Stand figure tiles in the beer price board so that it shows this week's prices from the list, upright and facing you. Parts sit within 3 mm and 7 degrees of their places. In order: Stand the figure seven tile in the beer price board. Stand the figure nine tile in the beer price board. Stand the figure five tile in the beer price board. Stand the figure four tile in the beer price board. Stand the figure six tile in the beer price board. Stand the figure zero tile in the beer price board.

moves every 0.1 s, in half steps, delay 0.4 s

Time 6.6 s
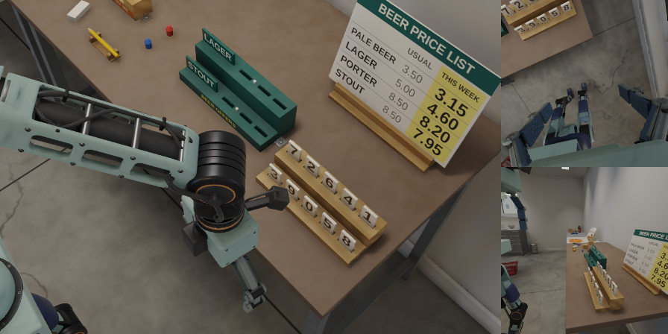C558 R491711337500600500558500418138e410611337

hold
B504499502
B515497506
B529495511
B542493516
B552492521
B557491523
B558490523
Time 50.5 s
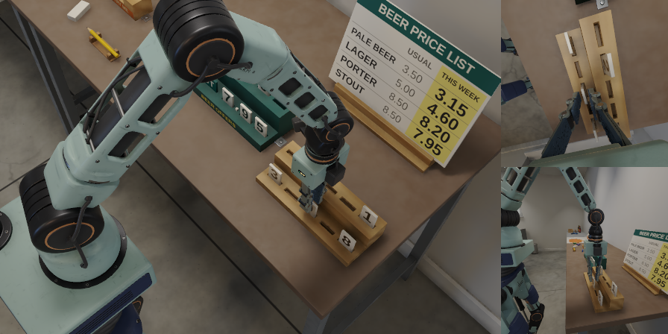C558 R535769400500600500574500568020e485631378

hold
R500488500
R500468500
R499444501
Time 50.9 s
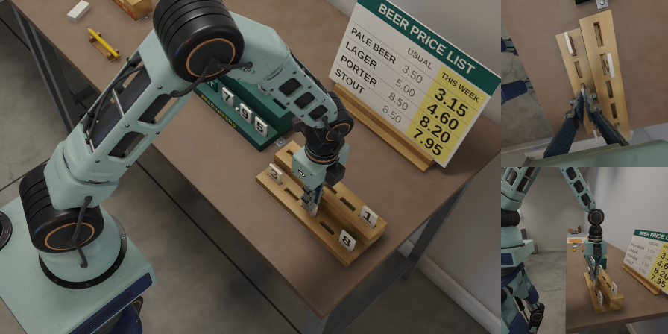C558 R535769400500600500574501568005e485631378

R497428506
R494420522
R490418544
R484436569
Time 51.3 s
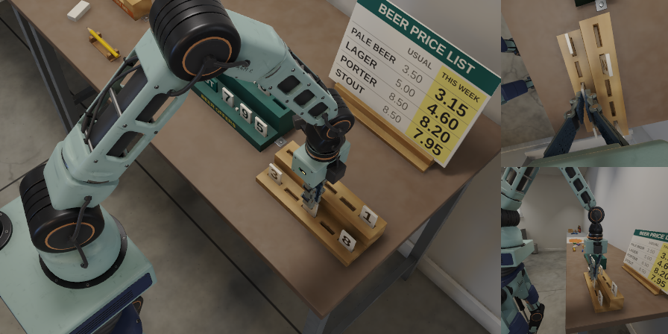C558 R535766400500600500574500568005e483629377

R479460589
R475480599
R476490602
R474492603
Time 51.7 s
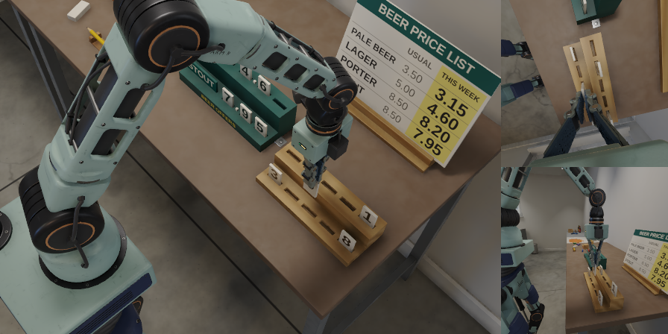C558 R533749404500600500574500567005e474622375

R476494602
R475496599
R476496602
R475504593
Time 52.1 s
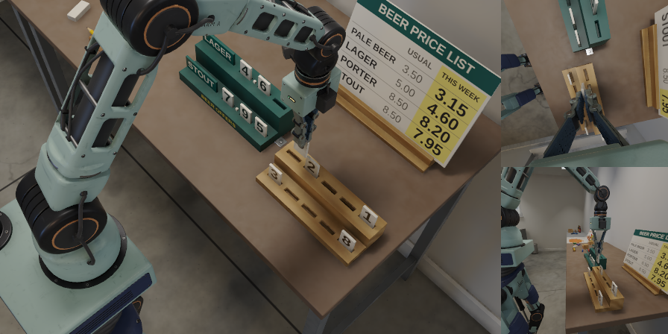C558 R528743425500600499574501567005e471623382

R480516579
R487524553
R493528526503502500500e500516524
R498522509
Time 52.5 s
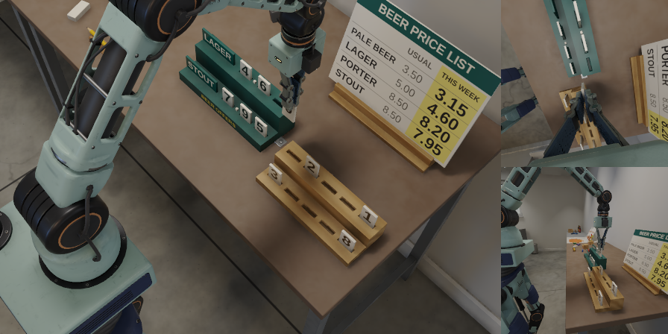C558 R522742447500600499574501567005e471627392

hold
R500502500
hold
hold
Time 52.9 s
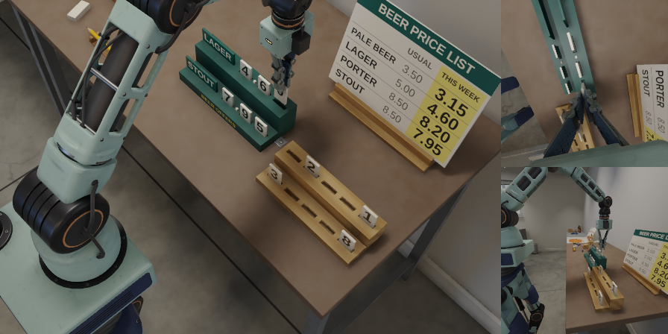C558 R519746459500600499574501567005e472633400

R500504500
R500510497
R500520497501498499500
R500524500
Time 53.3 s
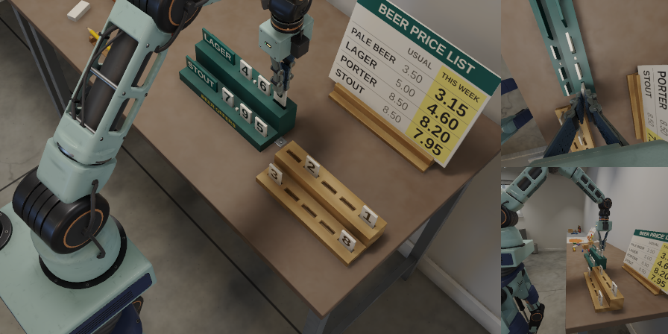C558 R519748459500600500574500567005e472633400

R500522500
R500520500
hold
hold
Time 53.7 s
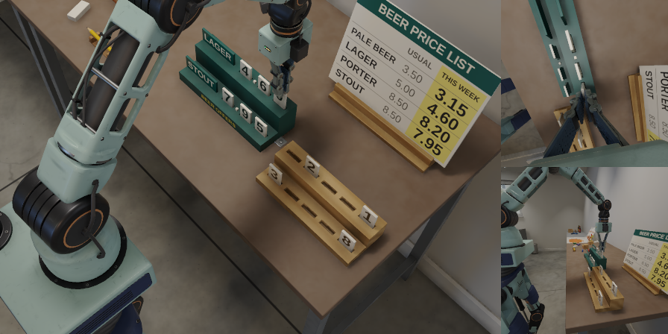C558 R519751459500600500574499567005e472634401

hold
hold
R500502500499500501510
R500502500499500501507
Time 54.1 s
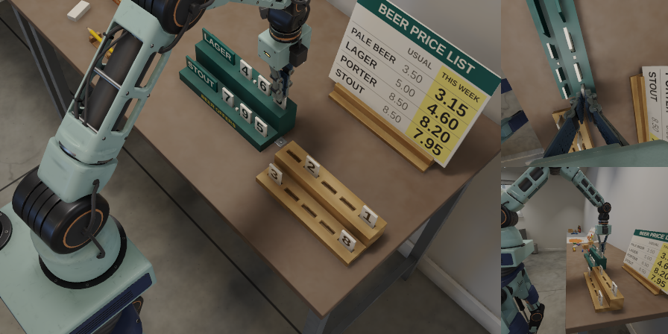C558 R519754459501600501574499567005e473635402

hold
R500500500
R500490500
R500474500
R500452500
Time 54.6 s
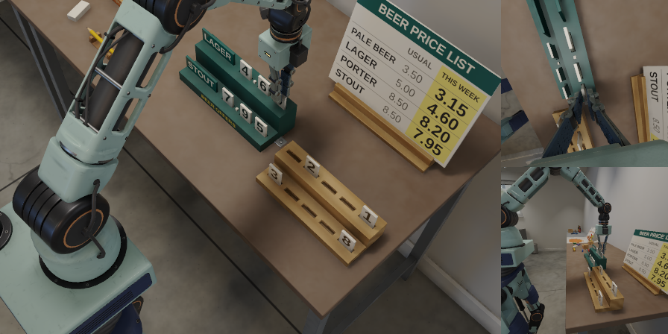C558 R519754459500600500574500567013e474635402

R500432500
R497416489500500500537
R490408472
R482410451500500500540
